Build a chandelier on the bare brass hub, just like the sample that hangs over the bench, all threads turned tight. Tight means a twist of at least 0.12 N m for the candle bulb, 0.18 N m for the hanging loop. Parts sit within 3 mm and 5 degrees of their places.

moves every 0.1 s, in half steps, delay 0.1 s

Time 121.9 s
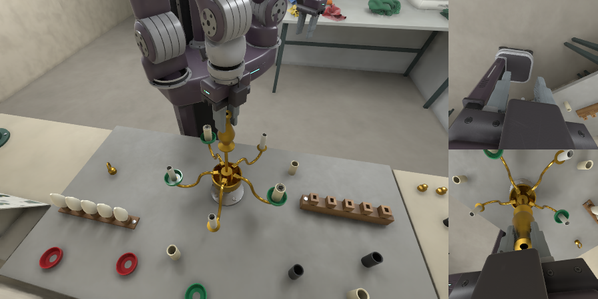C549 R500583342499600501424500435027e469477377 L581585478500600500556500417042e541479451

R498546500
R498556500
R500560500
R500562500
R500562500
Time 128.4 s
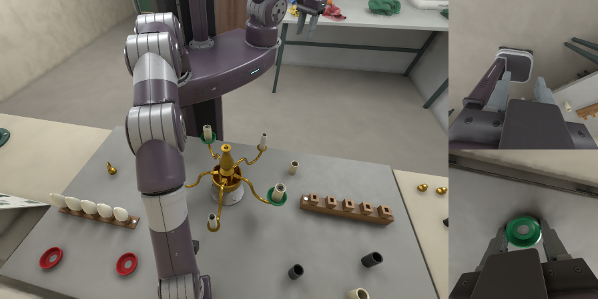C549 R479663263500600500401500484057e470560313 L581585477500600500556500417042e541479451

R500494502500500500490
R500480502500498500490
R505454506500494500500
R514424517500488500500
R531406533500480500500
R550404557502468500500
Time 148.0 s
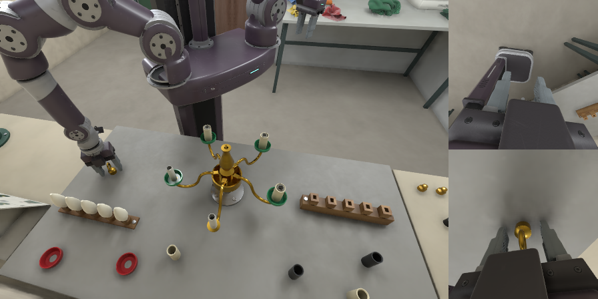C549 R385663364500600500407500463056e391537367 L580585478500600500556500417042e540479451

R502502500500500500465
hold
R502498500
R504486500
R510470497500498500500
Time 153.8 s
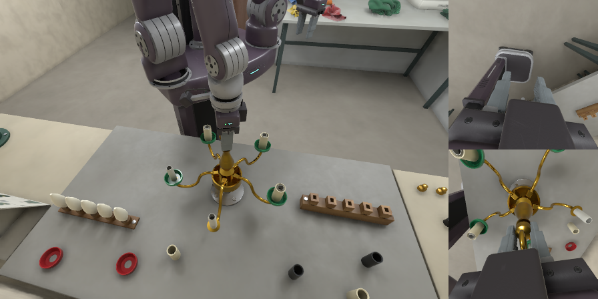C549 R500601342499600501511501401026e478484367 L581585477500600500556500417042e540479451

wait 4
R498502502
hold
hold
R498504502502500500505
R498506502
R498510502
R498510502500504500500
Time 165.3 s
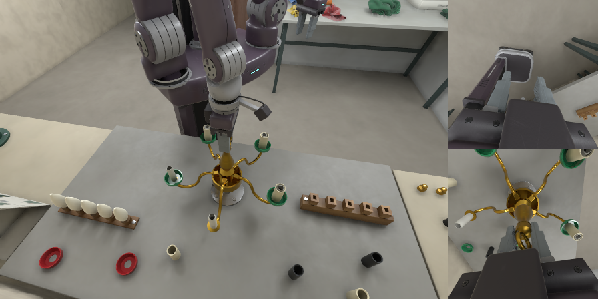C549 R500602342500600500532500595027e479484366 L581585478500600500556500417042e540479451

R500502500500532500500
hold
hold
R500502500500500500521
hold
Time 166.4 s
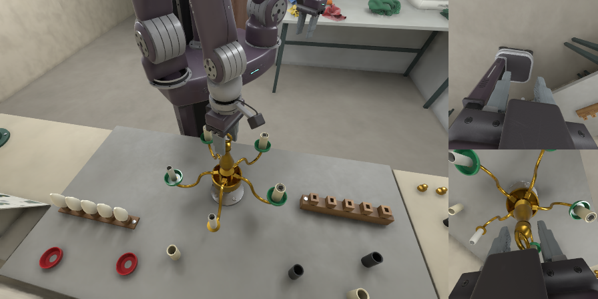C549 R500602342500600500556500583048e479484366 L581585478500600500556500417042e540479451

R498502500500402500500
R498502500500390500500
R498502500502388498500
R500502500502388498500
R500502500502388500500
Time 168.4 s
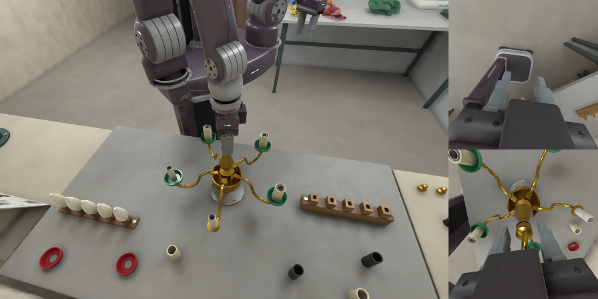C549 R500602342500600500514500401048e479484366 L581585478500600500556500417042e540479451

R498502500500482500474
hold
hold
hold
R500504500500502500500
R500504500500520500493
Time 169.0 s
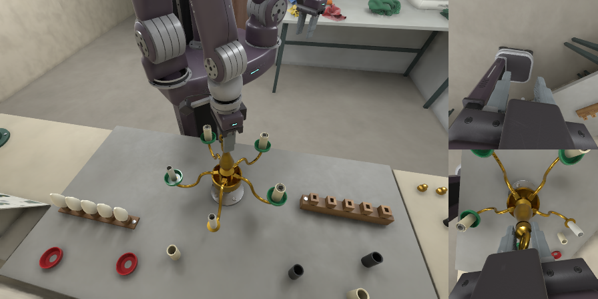C549 R500602342500600500534500406027e479484366 L581585478500600500556500417042e540479451

R500504500500546500504
R498504500500576500500
R498504500500598500500
R498504500500610500500
R498504500498614500500
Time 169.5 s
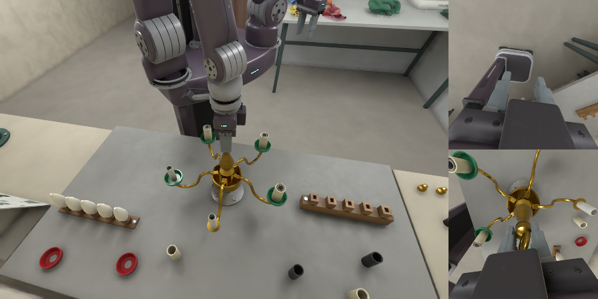C549 R500602342500600500485500401027e479484366 L581585478500600500556500417042e540479451

R498504502498614500500
R500504502500614500500
R500504502500614500500
R500502502500614500500
R500502502500614500500
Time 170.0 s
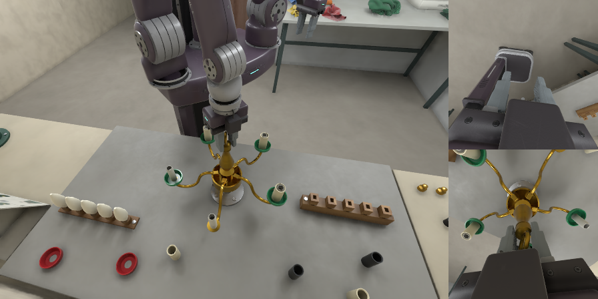C549 R500602342500600500408500461027e479484366 L580585477500600500556500417042e540479451

R500502504500614500500
R500504504500612500500
R502504504500612502500
R502504504500614500500
R502502502500614500500
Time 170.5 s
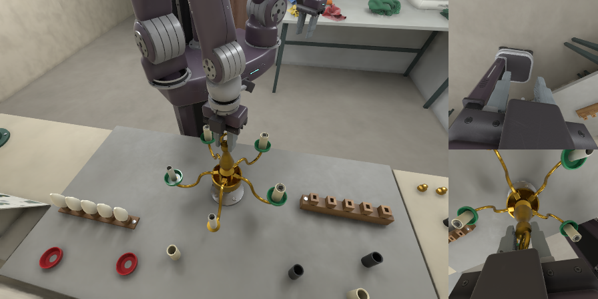C549 R500602342500600500419500558027e479484366 L580585477500600500556500417042e540479451

R502502502500614500500
R502502502500614500500
R504502502500614500500
R504502502500612500500
R504502500498596500500
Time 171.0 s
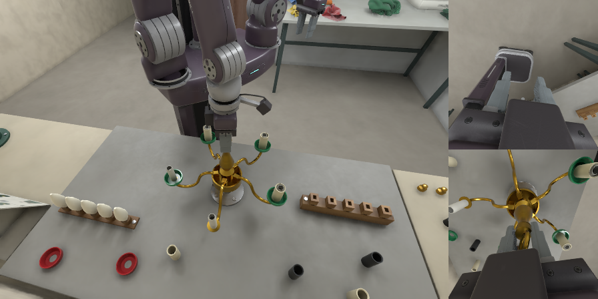C549 R499602342500600500498500600027e479484366 L580585477500600500556500417042e540479451

R504502500498576500500
R504502500498546500500
hold
hold
hold
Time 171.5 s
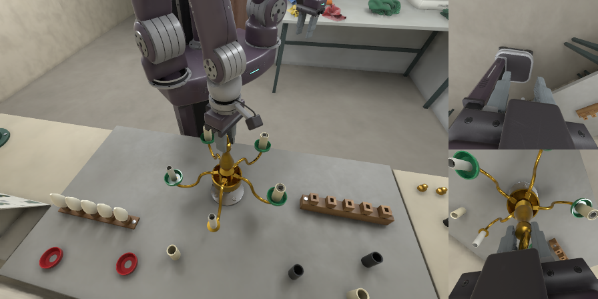C549 R499602342500600500560500580027e479484366 L580585477500600500556500417042e540479451

R500502500500500500500
hold
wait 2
R502502500500500500521
hold
hold
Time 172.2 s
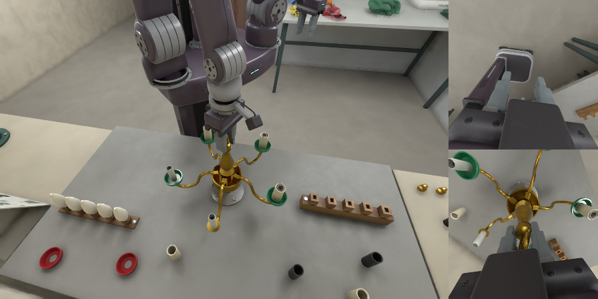C549 R499602342500600500561500580027e479484366 L581585478500600500556500417042e540479451

hold
hold
hold
hold
R498502500
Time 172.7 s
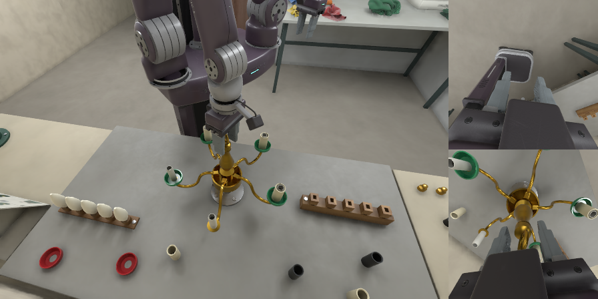C549 R500602342499600500561500579048e479484366 L581585478500600500556500417042e540479451

R498502500500492500500
R500502500500470498500
R500504500500444498500
R500504498500416498500
R500502498502396500500
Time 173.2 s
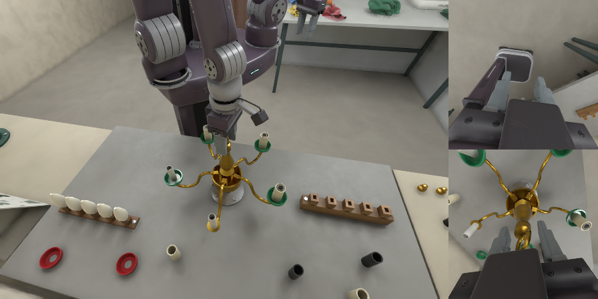C549 R500602342500600500536500593048e479484366 L581585478500600500556500417042e540479451

R500502500502388500500
R500502500500386500500
R498502500500384498500
R498502500502384500500
R498502500502386500500
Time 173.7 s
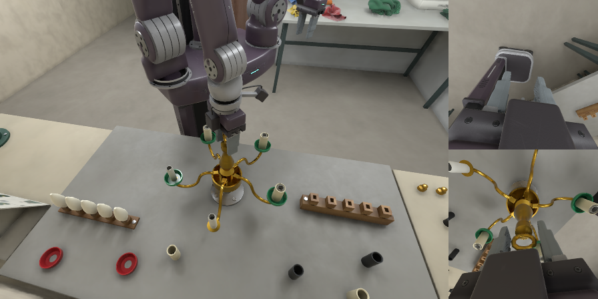C549 R500602342500600500448500585048e479484366 L581585478500600500556500417042e540479451

R500502500502386500500
R500502500500384498500
R500502500500384498500
R498502500500386500500
R498502498502386500500
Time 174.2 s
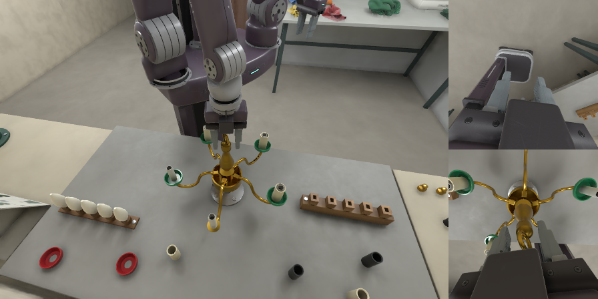C549 R500602342501600500401501488048e479484366 L581585478500600500556500417042e540479451

R498502498502384500500
R500504500500384500500
R500504500500386500500
R498502500500386500500
R498502500500386500500
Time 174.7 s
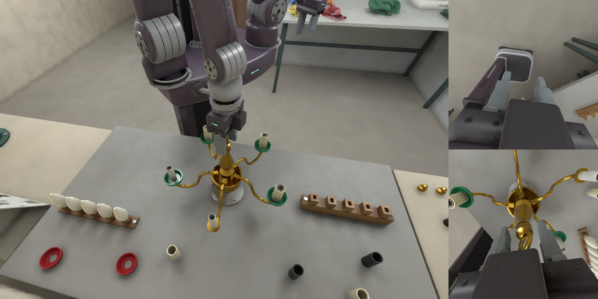C549 R500603342500600500460500408048e479485366 L581585478500600500556500417042e540479451

R498502500500384500500
R500502500502384500500
R500502498502384500500
R500502498500386500500
R498502500500386498500
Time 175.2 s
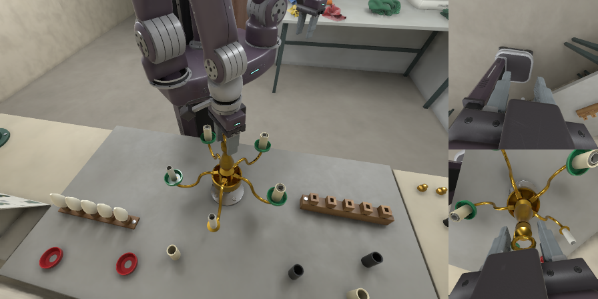C549 R500602342500600500550500413048e479485366 L581585478500600500556500417042e540479451

R498502500502386498500
R498502500502384500500
R500502500500384500500
R500502500500390498500
R498502500500408498500
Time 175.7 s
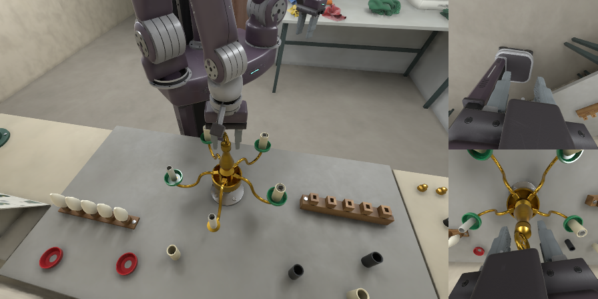C549 R500602342500600500600500509048e479484366 L581585478500600500556500417042e540479451

R498502500500432500500
R500502500500462500500
hold
hold
R498502498500502500473
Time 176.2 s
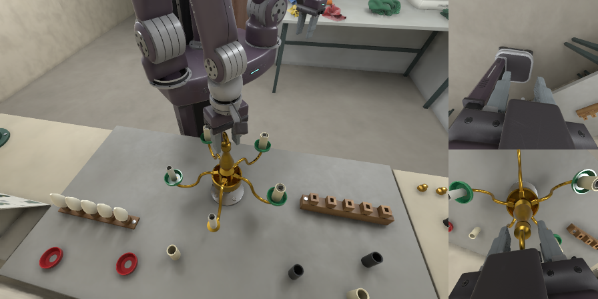C549 R500602342500600500587500549048e479484366 L581585478500600500556500417042e540479451

hold
hold
R500504500
hold
R500504500500516500494
R500504500500540500500
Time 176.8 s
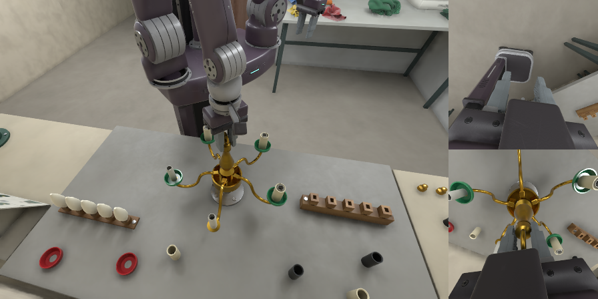C549 R500602342500600500587500549027e479484366 L581585478500600500556500417042e540479451

R500504500500570500500
R500504500500596500500
R500504500500612500500
R500504500498616500500
R500504500498616502500
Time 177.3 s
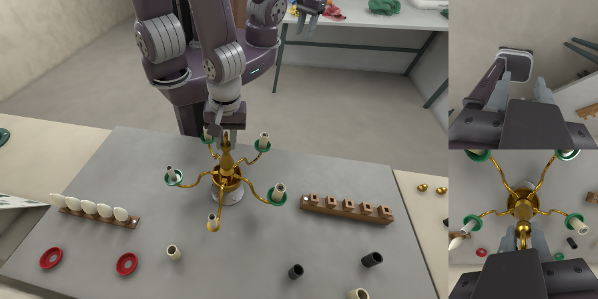C549 R500602342500600500600500495027e479484366 L581585478500600500556500417042e540479451

R500504500500614502500
R500504500500614500500
R500504500500614500500
R500504500500616500500
R500504500500616500500
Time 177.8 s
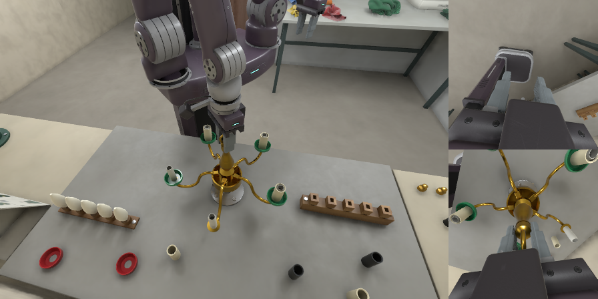C549 R500602342500600500537500407027e479484366 L581585478500600500556500417042e540479451

R500504500500614500500
R500504500500614500500
R500504500498616500500
R500504500498616502500
R500504500500614502500
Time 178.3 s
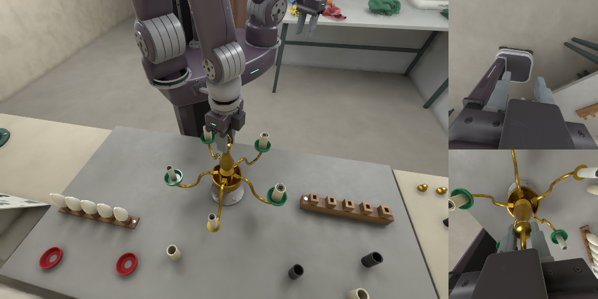C549 R500602342500600500439500421027e479484366 L581585478500600500556500417042e540479451

R500504500500614500500
R500504498498616500500
R500504498498616500500
R500504498500614500500
R500504498500614500500
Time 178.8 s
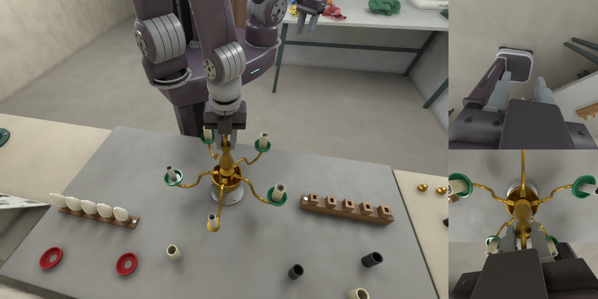C549 R500602342500600500401500512027e479485366 L581585478500600500556500417042e540479451

R500504498500616502500
R500504498498614502500
R500504500498614502500
R500504500500614500500
R500504500500616500500
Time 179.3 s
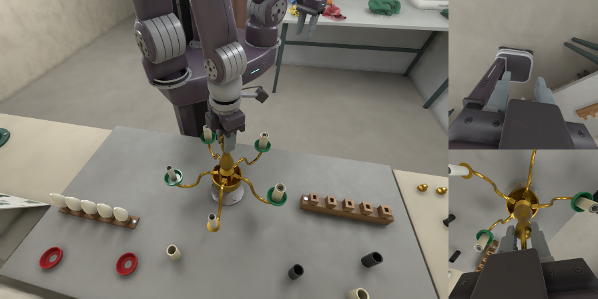C549 R500602342500600500460500591027e479485366 L581585478500600500556500417042e540479451

R500504500498616500500
R500504500498602500500
R500504500498582500500
R500504500498552500500
R500504500498524500500
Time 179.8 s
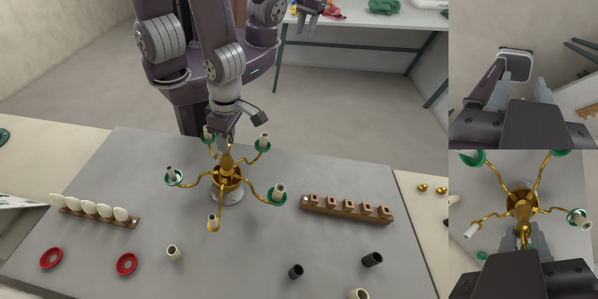C549 R500603342500600500549499587027e479485366 L580585478500600500556500417042e540479451

hold
hold
R500504500500498500522
hold
hold
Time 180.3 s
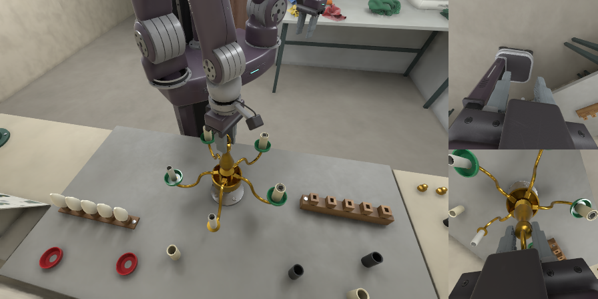C549 R500603342501600500559500581029e479485366 L580585478500600500556500417042e540479451

R498502500
R498502500500494500500
R498502500500472500500
R498502500500446500500
R498502500500416500500
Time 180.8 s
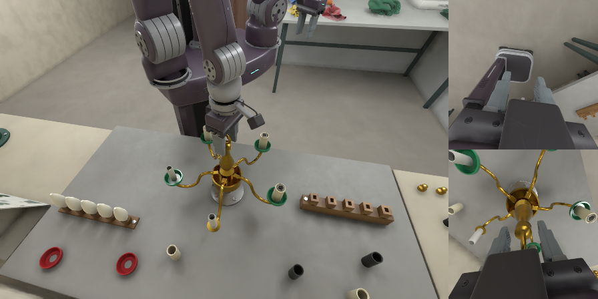C549 R500603342500600500551500586049e479485366 L581585478500600500556500417042e540479451

R500502500500396500500
R500502500500388500500
R500502500502386500500
R498502500502386500500
R498502498502386500500
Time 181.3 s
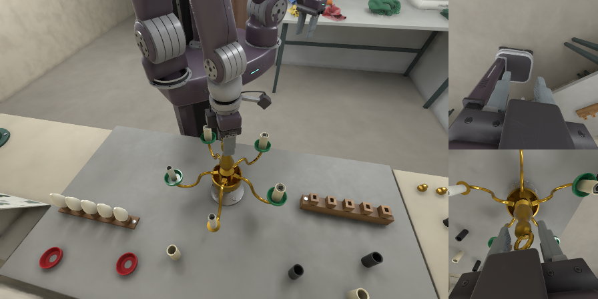C549 R500603342500600500465500594049e479485366 L581585478500600500556500417042e540479451

R498502498502386498500
R500502500502386498500
R500502500500386500500
R500502500500386500500
R498502500500386500500
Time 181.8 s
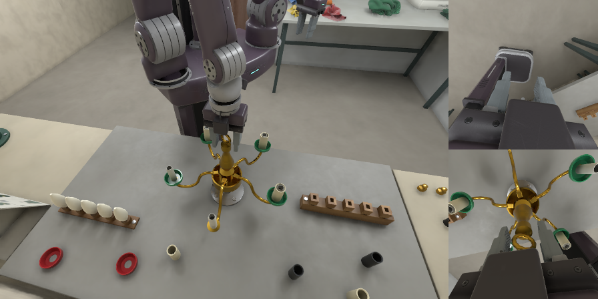C549 R500603342500600500402500518049e479485366 L581585478500600500556500417042e540479451

R498502500502386500500
R498502500502386500500
R500502498502386500500
R500504500500386498500
R500504500500386498500
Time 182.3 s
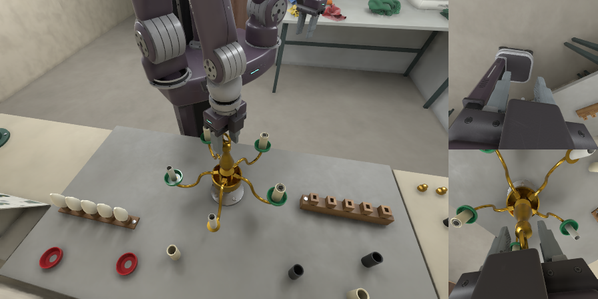C549 R500602342500600500434500425049e479485366 L581585478500600500556500417042e540479451

R498502500500386500500
R498502500500386500500
R500502500500386500500
R500502498502386500500
R498502498502386500500
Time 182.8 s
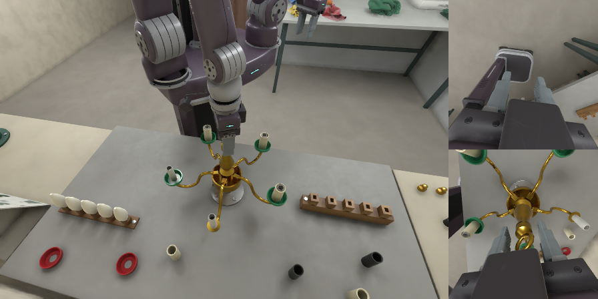C549 R500603342500600500530500405049e479485366 L581585478500600500556500417042e540479451

R498502500500386498500
R498502500500386498500
R500502500500386500500
R500502500500386500500
R500502500500390500500
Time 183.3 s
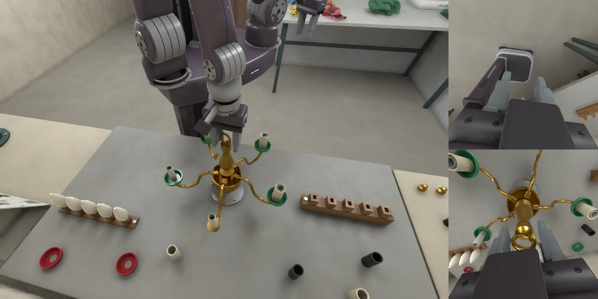C549 R500603342500600500597500477049e479485366 L581585478500600500556500417042e540479451

R498502500502408500500
R498502500502432500500
R498502498500464498500
hold
hold
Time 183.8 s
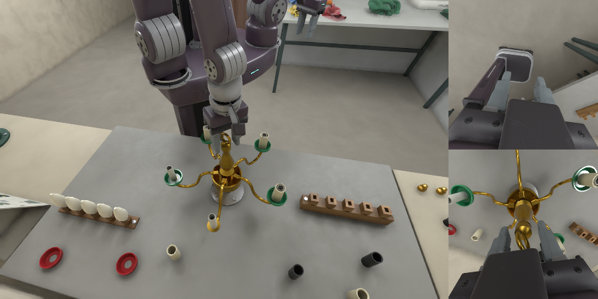C549 R500603342500600500589500545049e479485366 L581585478500600500556500417042e540479451

R500502500500500500473
hold
R500504500
hold
hold
R500504500500518500493
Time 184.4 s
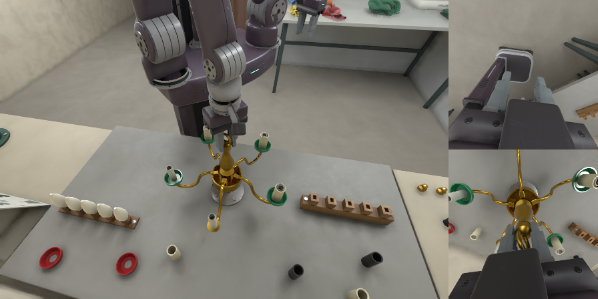C549 R500602342500600500588500547027e479485366 L581585478500600500556500417042e540479451

R500504500500542500504
R500504500500572500500
R500504500500600500500
R500504500500616500500
R500504500500620502500
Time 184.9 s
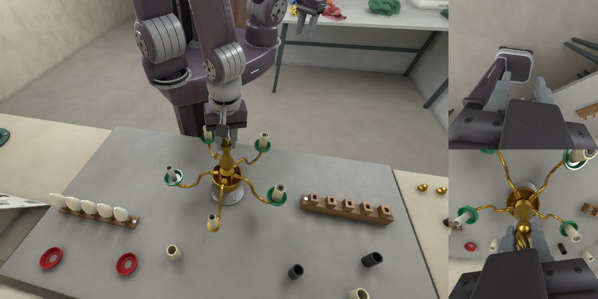C549 R500602342500600500599500512027e479485366 L581585478500600500556500417042e540479451

R500504500500618502500
R500504500500618502500
R500504500500618500500
R500504500500618500500
R500504500498618502500
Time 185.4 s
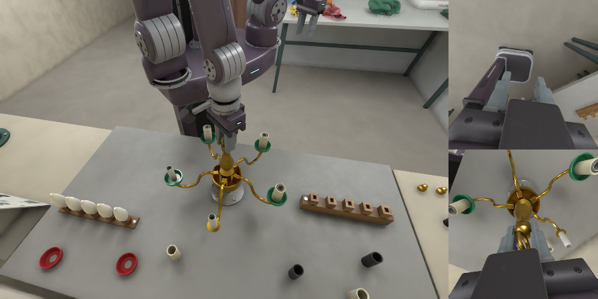C549 R500603342500600500549500413027e479485366 L581585478500600500556500417042e540479451

R500504500498618502500
R500504500500618500500
R500504500500618498500
R500504500500620500500
R500504500500620500500
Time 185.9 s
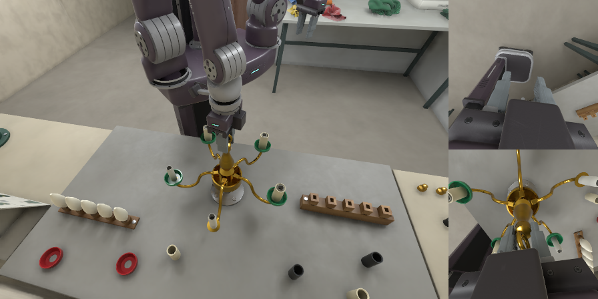C549 R500603342500600500457500410027e479485366 L581585478500600500556500417042e540479451

R500504500498618500500
R500504500498618500500
R500504500500618500500
R500504500500618500500
R500504500500618500500
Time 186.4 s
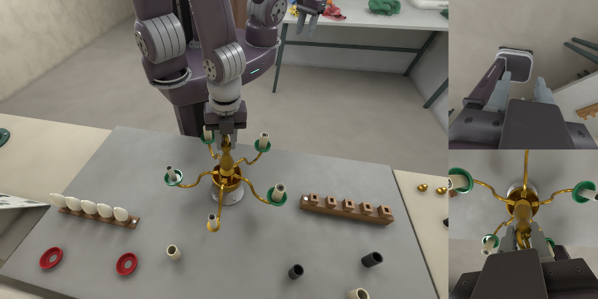C549 R500603342500600500400500505027e479485366 L581585478500600500556500417042e540479451

R500504500500618500500
R500504500500618500500
R500504500500618502500
R500504500500606502500
R500504500500584500500
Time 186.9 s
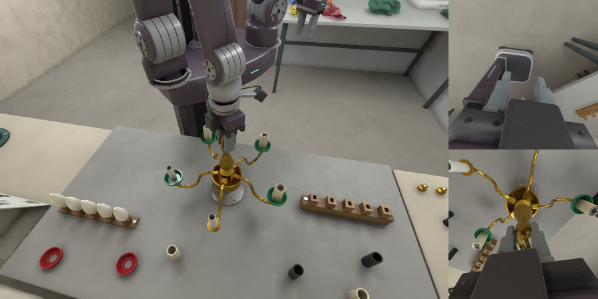C549 R500603342500600500456500590027e479485366 L581585478500600500556500417042e540479451

R500504500500562500500
R500504500498546500500
R500502500498538500500
R500502500500534500500
R500502500500534500500
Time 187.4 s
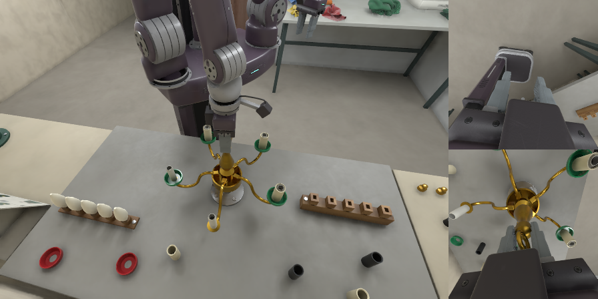C549 R500603342500600500511500599027e479485366 L581585478500600500556500417042e540479451

R500502500500534500500
R500502500500526500500
hold
hold
R500502500500502500500
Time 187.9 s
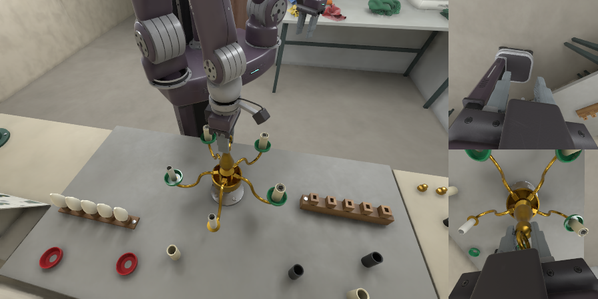C549 R500603342500600500533500594027e479485366 L581585478500600500556500417042e540479451

R500502500500510500500
R500502500500518500500
R500502500500520500500
R500502500500516500500
R500502500500510500500
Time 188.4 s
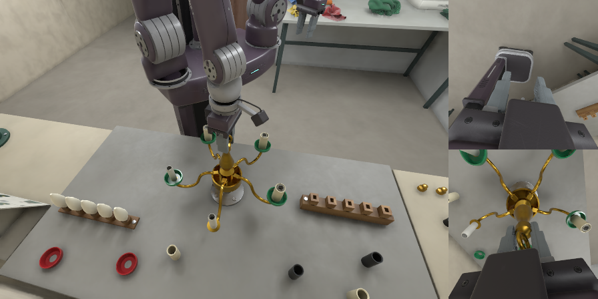C549 R500603342500600500542500591027e479485366 L581585478500600500556500417042e540479451

hold
hold
R500502500500506500500
R500502500500510500500
R500502500500512500500
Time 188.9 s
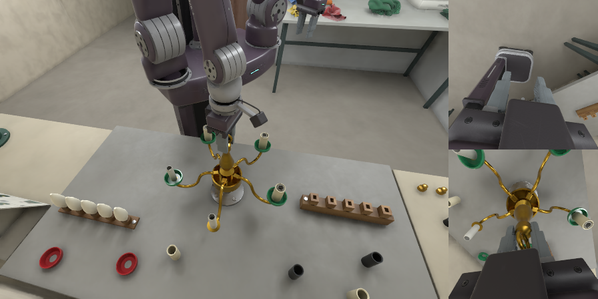C549 R500603342500600500546500589027e479485366 L581585478500600500556500417042e540479451

R500502500500510500500
hold
hold
R500502502500502500521
hold
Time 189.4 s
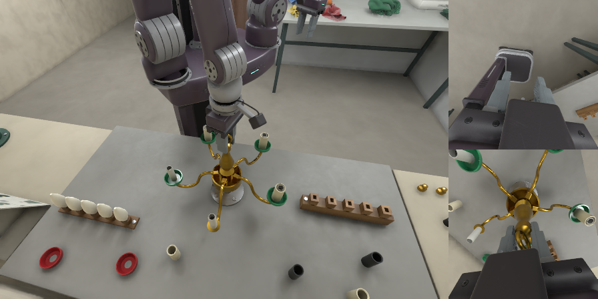C549 R500603342500600500551500586027e479485366 L581585478500600500556500417042e540479451

hold
R498502500
R498500498
R498490498
R500474500
